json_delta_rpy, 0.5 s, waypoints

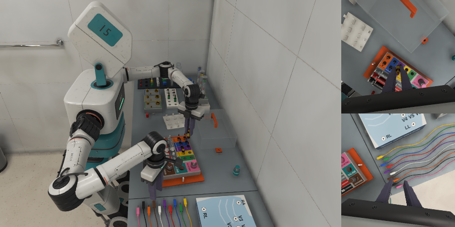R 341 -379 168, 0 0 -100, -43 -90 0, 39. L 485 46 128, -1 0 -100, 85 -53 -1, 15. Base. Camera 398 -1009 994, -1 82 -58, 100 3 2

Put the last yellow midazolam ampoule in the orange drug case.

{"right": {"position": {"x": 0.0, "y": 0.0, "z": -0.2}, "rotation": {"roll": 0.1, "pitch": 0.0, "yaw": 0.0}}, "left": {"position": {"x": 8.3, "y": -54.9, "z": -41.2}, "rotation": {"roll": 0.2, "pitch": -0.5, "yaw": 0.4}, "grip": 0.09}, "base": {"forward": -0.1, "left": 0.0, "turn_left": 0.0}}
